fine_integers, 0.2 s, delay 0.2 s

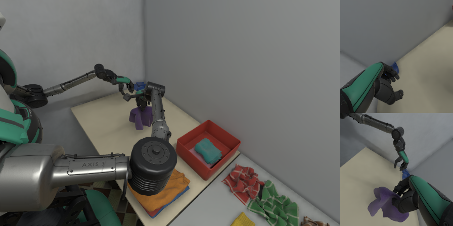R 503 34 204, 4 13 -99, 24 96 14, 6, tips 14 39 123, 22 61 125, 4 60 125, -13 57 122, -28 57 109. L 566 289 137, 17 1 -98, -98 -1 -17, 31, tips 15 -24 124, 21 -70 125, 4 -70 125, -12 -71 122, -28 -72 109. Base. Camera 166 -516 707, 54 55 -63, 76 -65 8
50334,3372,20412,3749,30868,2101,643,1434,3906,12261,2175,6077,12534,357,6021,12517,-1298,5653,12243,-2800,5714,10927,56637,28863,13716,-21365,21193,-1806,3070,1480,-2400,12405,2093,-6976,12534,376,-6965,12490,-1233,-7059,12166,-2753,-7196,10937,0,0,0

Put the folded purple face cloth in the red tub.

52155,287,22032,5785,30326,2595,0,1656,5308,11665,2044,5095,12224,387,5477,12286,-1285,5541,12204,-2794,5710,10928,56631,28858,13722,-21365,21192,-1807,3082,1502,-2440,12408,2089,-6914,12531,381,-6898,12484,-1231,-7063,12163,-2741,-7126,10938,18,2,-1
